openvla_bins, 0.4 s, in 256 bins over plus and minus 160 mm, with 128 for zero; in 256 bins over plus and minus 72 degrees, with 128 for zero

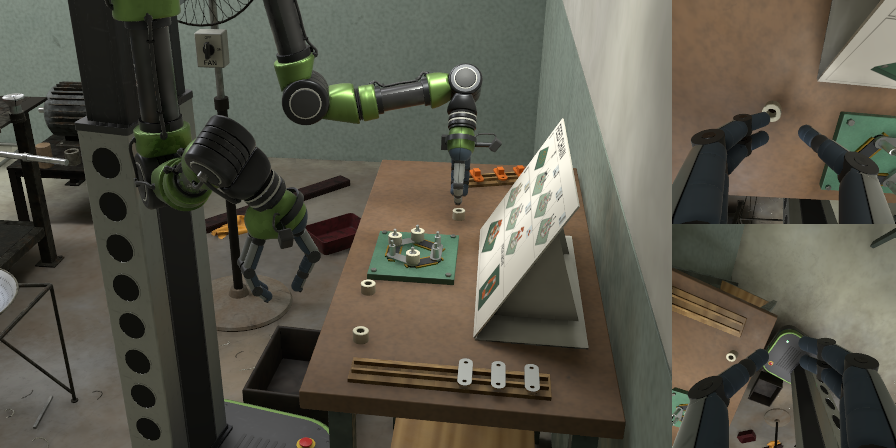R -82 91 1233, 3 90 44, -94 17 -29, 33, tips 0 -26 145, 12 24 146, -12 24 146. L 270 -68 1822, 2 90 43, -18 43 -89, 31, tips 0 25 145, 12 -23 147, -12 -24 146. Base. Camera 820, -3 -90 -44

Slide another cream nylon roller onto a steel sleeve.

128 128 128 128 128 128 65 128 128 128 128 128 128 128 128 128 131 127 134 128 128 128 63 128 128 128 128 128 128 128 128 128 128 128 128
